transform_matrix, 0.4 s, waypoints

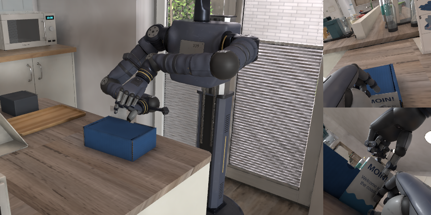R 509 -53 904, 82 2 -57, 57 2 82, 7, tips 15 31 125, 15 62 126, 7 44 74, -10 40 66, -21 39 60. L 527 -23 977, 29 -30 -91, -91 -39 -16, 14, tips 15 -26 124, 15 -67 126, 6 -43 74, -10 -40 66, -21 -39 60. Base. Camera 1328 833 1379, -73 -60 -32, -64 77 2
right matrix: -0.024 0.574 0.819 0.509 1.000 0.017 0.017 -0.053 -0.004 0.819 -0.574 0.904; gripper: 0.007; thumb: 0.015 0.031 0.125; index: 0.015 0.062 0.126; middle: 0.007 0.044 0.074; ring: -0.010 0.040 0.066; little: -0.021 0.039 0.060
left matrix: 0.307 -0.906 0.293 0.527 -0.870 -0.392 -0.299 -0.023 0.385 -0.163 -0.908 0.977; gripper: 0.014; thumb: 0.015 -0.026 0.124; index: 0.015 -0.067 0.126; middle: 0.006 -0.043 0.074; ring: -0.010 -0.040 0.066; little: -0.021 -0.039 0.060
base: 0.000 0.000 0.000

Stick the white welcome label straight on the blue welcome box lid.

right matrix: -0.024 0.573 0.819 0.509 1.000 0.017 0.017 -0.054 -0.004 0.819 -0.574 0.904; gripper: 0.006; middle: 0.006 0.043 0.074
left matrix: 0.307 -0.905 0.293 0.527 -0.870 -0.392 -0.299 -0.023 0.386 -0.163 -0.908 0.977; gripper: 0.006; thumb: 0.015 -0.031 0.124; index: 0.016 -0.061 0.126; ring: -0.010 -0.040 0.065
